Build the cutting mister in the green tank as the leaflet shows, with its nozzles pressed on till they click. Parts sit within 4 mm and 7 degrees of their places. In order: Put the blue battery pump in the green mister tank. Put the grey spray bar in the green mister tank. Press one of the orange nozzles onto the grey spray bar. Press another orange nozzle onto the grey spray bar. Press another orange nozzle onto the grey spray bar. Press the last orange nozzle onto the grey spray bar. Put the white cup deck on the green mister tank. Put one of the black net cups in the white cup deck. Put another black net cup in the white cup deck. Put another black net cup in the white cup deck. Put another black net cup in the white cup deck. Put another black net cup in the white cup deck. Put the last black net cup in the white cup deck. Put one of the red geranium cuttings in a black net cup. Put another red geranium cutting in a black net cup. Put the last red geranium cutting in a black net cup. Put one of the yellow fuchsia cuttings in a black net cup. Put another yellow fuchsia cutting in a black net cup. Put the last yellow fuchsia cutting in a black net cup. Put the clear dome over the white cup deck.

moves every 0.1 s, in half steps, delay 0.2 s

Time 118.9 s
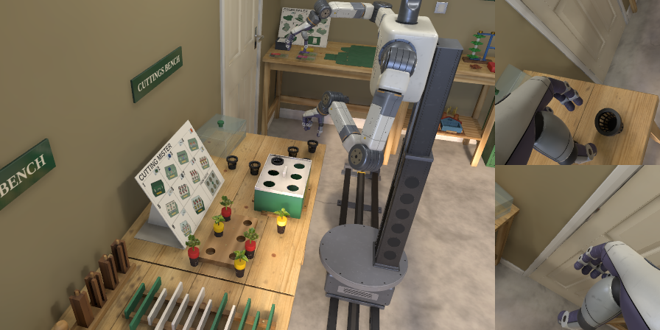C533 R562646753500600500403500526065t515507625i521587625m504587625r488588622l473588609e665604771 L578714657500600499557500418059t515490625i524416625m506417626r490459566l479461560e610688560

hold
L500502500
hold
hold
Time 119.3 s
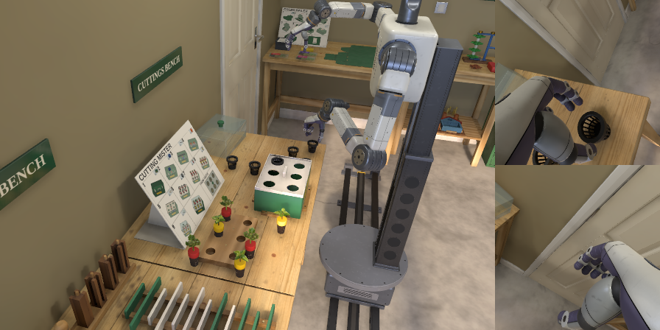C533 R562646753500600500403500526065t515507625i521587625m504587625r488588622l473588609e665604771 L579721658499600500557500418059t515490625i524416625m506417626r490459566l479461560e612688559

L500516500500498498500
L500532500
L500540498
L500534500502500500500
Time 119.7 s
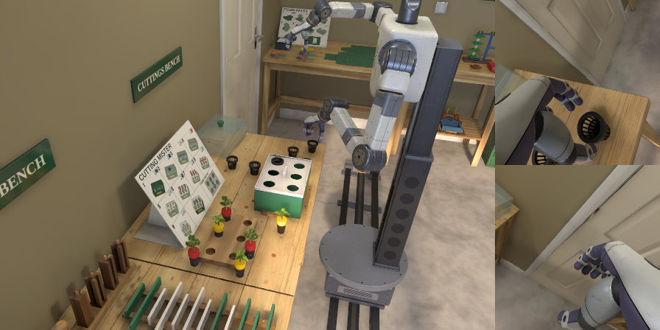C533 R562646753500600500403500526065t515507625i521587625m504587625r488588622l473588609e665604771 L579723659500600500557500418059t515490625i524416625m506417626r490459566l479461560e612688559

L500522500
hold
hold
Lt500494500i500506500m500506500
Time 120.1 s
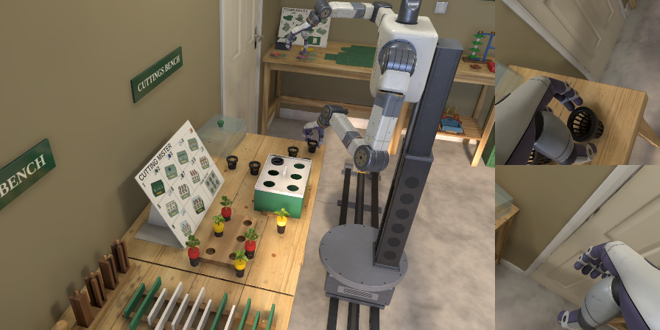C533 R562646753500600500403500526065t515507625i521587625m504587625r488588622l473588609e665604771 L579729659500600500557500418059t515490625i524416625m506417626r490459566l479461560e613688558

Lt500499500i500501500m500501500
Lt500494499i500503500m500503499r500500499l500500499
Lt500496500i500505500m500505500r500501500l500501500
Lt500496500
Lt499496500i500505500m500505500r500500501
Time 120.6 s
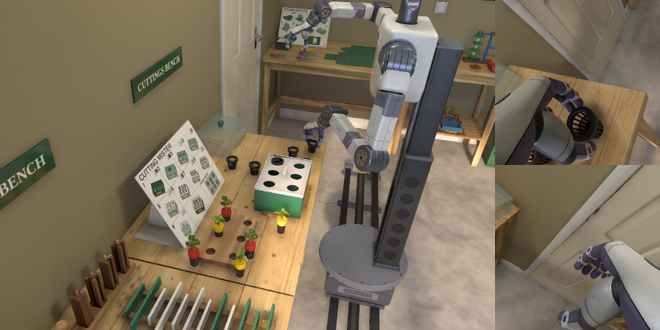C533 R562646753500600500403500526065t515507625i521587625m504587625r488588622l473588609e665604771 L579729659500600500557500418052t515486624i524419625m506419625r490459566l479461559e613688558

Lt500499500i500501500m500501500l500499500
Lt500494499i499502499m500502499r500499499l500499499
Lt501490499i499504500m500504499r500500497l501500498
Lt501488498i499505499m500505498l501500497
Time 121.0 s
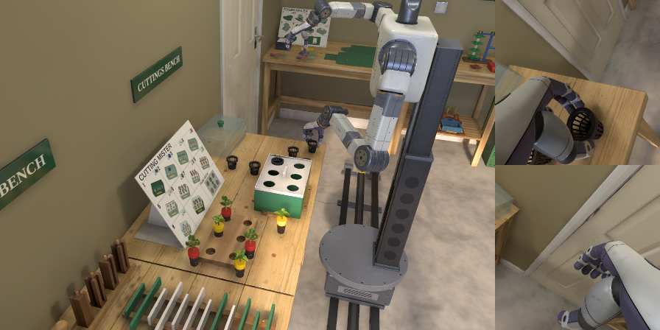C533 R562646753500600500403500526065t515507625i521587625m504587625r488588622l473588609e665604771 L579729659500600500557500418046t515484624i524424626m506424626r490460566l479461559e613688558

L500496500r500500497
L500474500t501489498i500507499m500507498r500500497l501500497
L500446498m500507499r500500497
L496418490r500500497l500500498
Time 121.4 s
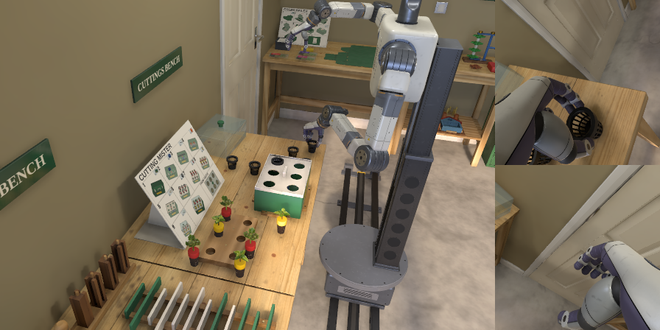C533 R562646753500600500403500526065t515507625i521587625m504587625r488588622l473588609e665604771 L579728659500600500557500418043t516482624i524424625m506424625r490460563l479461556e613688558

L491406472m500506499r500500497l500500498
L477422439
L468446409t500488499r500499498l500499498
L463468389
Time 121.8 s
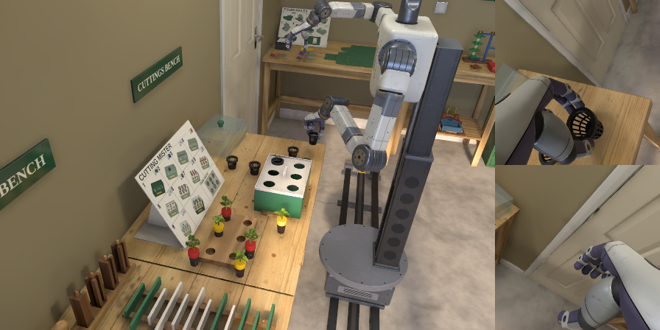C533 R562647753500600500403500526065t515507625i521587625m504587625r488588622l473588609e665604771 L578712655500600501557501418043t516483624i524425625m506425625r491460559l479461553e610687556

L463472385
L463474387t501488498i499505499r499499499l500499499
L461474389
L461476387
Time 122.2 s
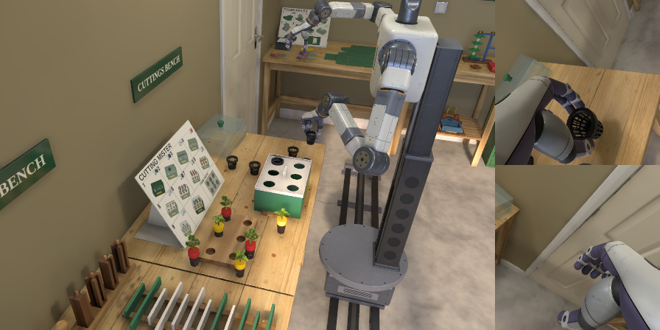C533 R562646753500600500403500526065t515507625i521587625m504587625r488588622l473588609e665604771 L570705634500600501557500418043t515483625i524425625m506425625r491459558l479460552e607677534

L463476387r500499499l500499499
L463476387
L463476385
L463476385
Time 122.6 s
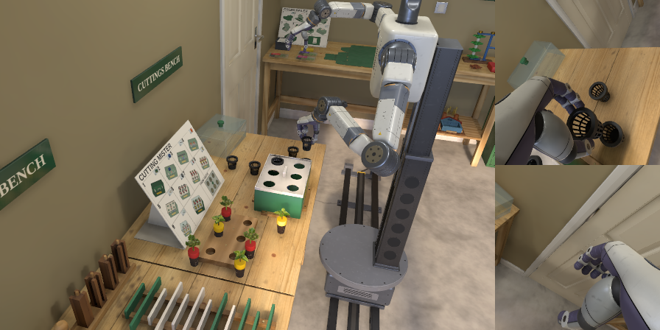C533 R562646753500600500403500526065t515507625i521587625m504587625r488588622l473588609e665604771 L563700611500600501557500418043t515482624i524425625m506425625r490458556l478458551e606656512

L464482393
L470506419
L481530452
L493530478
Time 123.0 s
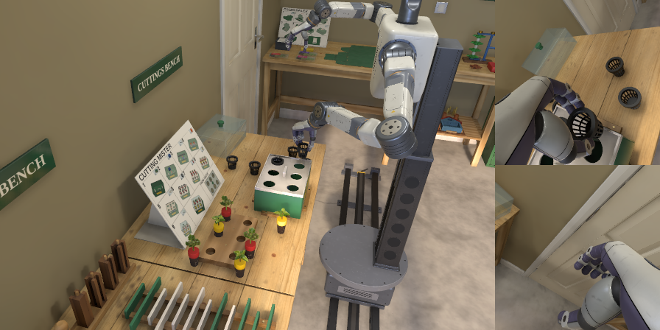C533 R562646753500600500403500526065t515507625i521587625m504587625r488588622l473588609e665604771 L555696589500600501557500418043t515482624i524425625m506425625r490458556l478458551e604624498

L498514492
hold
hold
hold
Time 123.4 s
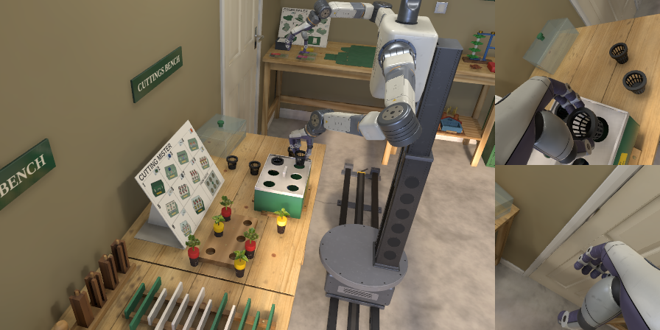C533 R562646753500600500403500526065t515507625i521587625m504587625r488588622l473588609e665604771 L554700585500600501557500418043t515482624i524425625m506425625r490458556l478458551e604623498

L500500504500500502500
L498502504
L498506504500500502500
L500512502
